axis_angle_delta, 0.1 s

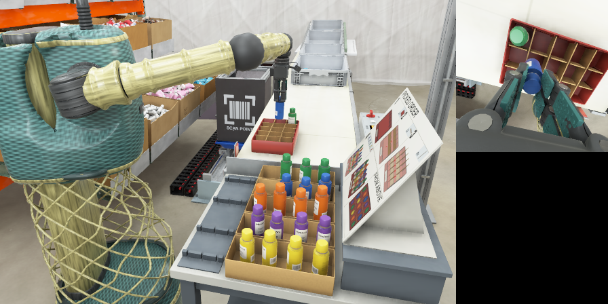R 754 303 191, -1 0 -100, -27 -96 1, 23. Base. Camera 522 -1269 631, -1 91 -41, 100 0 -2

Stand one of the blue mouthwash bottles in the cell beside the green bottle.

position: 0.8 2.9 -0.7; rotation: 0.52 -0.85 -0.06 0.8; gripper: 0.0
base: 0.0 0.0 0.0
